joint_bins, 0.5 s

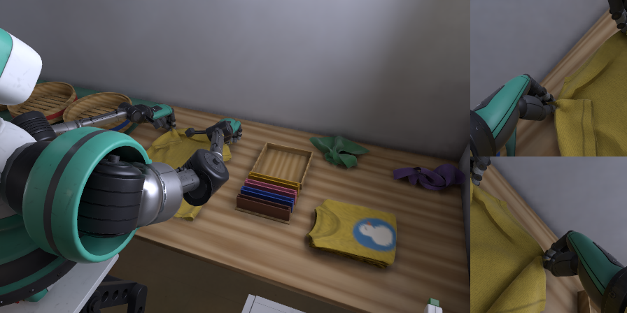R joints 53 10 -54 36 23 -23 22, 707 -121 865, 30 -1 -95, 93 24 29, 0, tips 14 42 124, 21 53 126, 2 50 126, -13 47 122, -27 49 109. L joints 53 6 -44 30 33 -20 2, 715 116 868, 31 -2 -95, -91 28 -30, 0, tips 15 -40 125, 22 -53 126, 2 -49 126, -12 -47 121, -28 -49 109. Torso joints 373. Base. Camera -257 -536 1680, 71 29 -65, 35 -94 -3

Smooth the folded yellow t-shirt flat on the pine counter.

130 123 128 116 126 139 128 0 128 128 128 128 128 128 128 128 128 128 128 128 128 128 128 133 122 127 112 136 140 119 0 128 128 128 128 128 128 128 128 128 128 128 128 128 128 128 128 128 128 128
